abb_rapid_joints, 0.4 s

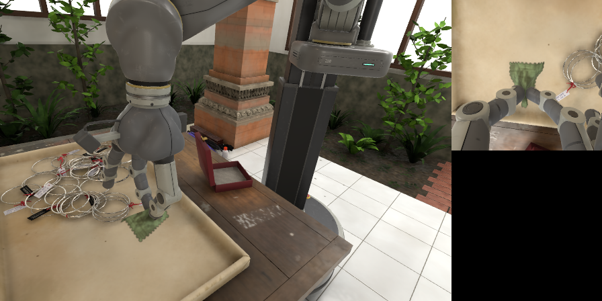R joints 19 74 -41 57 28 71 55, 649 -443 78, 6 -2 -100, -67 -74 -2, 0, tips 0 -15 176, 30 105 171, 0 8 179, -30 105 171. Torso joints 799. Camera 982 -324 366, -89 0 -46, -4 100 8
MoveAbsJ [18.7,73.6,-41.4,56.8,27.8,71.3,54.6], vmax, fine, tool0;
g_MoveTo 0.0;
Set_thumb [0.0,-15.0,176.5];
Set_index [30.3,104.7,170.9];
Set_middle [0.0,8.3,178.8];
Set_ring [-30.3,104.8,170.8];
Set_torso [798.7];

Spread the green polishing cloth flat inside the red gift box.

MoveAbsJ [17.7,71.4,-41.4,60.3,29.1,68.6,54.5], vmax, fine, tool0;
g_MoveTo 0.2;
Set_thumb [0.0,-8.7,173.9];
Set_index [30.3,105.0,170.6];
Set_middle [0.0,-0.7,175.2];
Set_ring [-30.3,105.0,170.6];
